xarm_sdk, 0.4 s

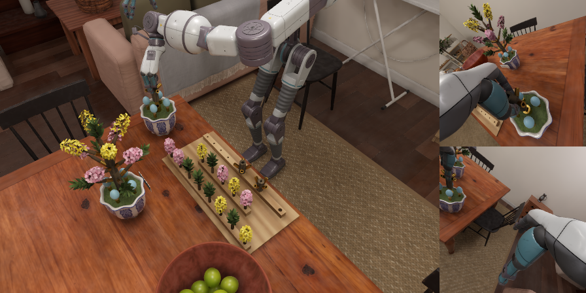R 468 -504 1114, 0 0 -100, 100 0 0, 119, tips 21 -14 152, 30 130 154, 6 130 155. L 697 -95 1012, 0 0 -100, -75 -66 0, 12, tips 21 -35 153, 23 -79 154, 9 -55 79. Base. Camera 1184 900 1866, -42 -50 -76, -75 66 -1
right.set_servo_cartesian([468.5, -504.0, 1114.3, -179.9, 0.0, 90.0])
right.set_gripper_position(850)
right.move_thumb(21.3, -13.6, 151.9)
right.move_index(30.0, 129.6, 153.6)
right.move_middle(5.7, 130.3, 154.5)
left.set_servo_cartesian([697.0, -95.5, 1011.8, 179.9, -0.3, -48.4])
left.set_gripper_position(84)
left.move_thumb(21.4, -35.0, 153.2)
left.move_index(23.2, -79.4, 154.4)
left.move_middle(8.7, -54.8, 78.8)
base.move(0.0, 0.0, 0.0)

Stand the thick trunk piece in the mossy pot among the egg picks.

right.set_servo_cartesian([468.4, -504.0, 1114.3, -179.8, 0.0, 90.0])
left.set_servo_cartesian([697.1, -95.6, 1003.8, 179.9, -0.3, -47.9])
left.set_gripper_position(0)
left.move_thumb(22.1, -42.5, 151.6)
left.move_index(24.3, -72.2, 152.5)
left.move_middle(8.6, -54.8, 78.7)
base.move(0.0, 0.1, 0.0)
